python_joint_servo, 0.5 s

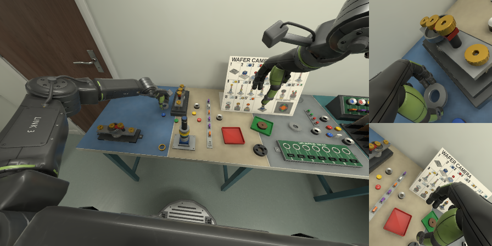R joints 120 56 -89 122 -96 88 -114, 432 -195 314, 0 0 -100, 100 0 0, 56, tips 15 12 125, 24 82 126, 6 82 125, -10 40 66, -21 39 59. L joints 91 31 -116 70 -108 35 -135, 655 189 31, 1 0 -100, -98 18 -1, 43, tips 15 -15 124, 24 -72 125, 6 -73 125, -10 -40 63, -21 -39 57. Torso joints 431. Base. Head 6 50. Camera 100 7 545, 63 6 -77, 10 -99 0
right.servo_j([2.095, 0.976, -1.551, 2.128, -1.669, 1.533, -1.990])
right.gripper.move(0.056)
right.move_thumb(0.015, 0.012, 0.125)
right.move_index(0.024, 0.082, 0.126)
right.move_middle(0.006, 0.082, 0.125)
right.move_ring(-0.010, 0.040, 0.066)
right.move_little(-0.021, 0.039, 0.059)
left.servo_j([1.595, 0.549, -2.019, 1.230, -1.885, 0.619, -2.363])
left.gripper.move(0.043)
left.move_thumb(0.015, -0.015, 0.124)
left.move_index(0.024, -0.072, 0.125)
left.move_middle(0.006, -0.073, 0.125)
left.move_ring(-0.010, -0.040, 0.063)
left.move_little(-0.021, -0.039, 0.057)
torso.move(0.431)
base.move(0.000, 0.000, 0.000)
head.move(0.101, 0.880)

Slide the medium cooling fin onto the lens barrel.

right.servo_j([2.096, 0.976, -1.550, 2.128, -1.669, 1.534, -1.990])
right.move_thumb(0.015, 0.011, 0.125)
right.move_index(0.024, 0.083, 0.125)
left.servo_j([1.831, 0.626, -1.987, 1.443, -1.788, 0.820, -2.351])
left.gripper.move(0.028)
left.move_thumb(0.016, -0.030, 0.122)
left.move_index(0.023, -0.064, 0.124)
left.move_middle(0.006, -0.065, 0.123)
left.move_ring(-0.010, -0.041, 0.058)
left.move_little(-0.021, -0.039, 0.053)
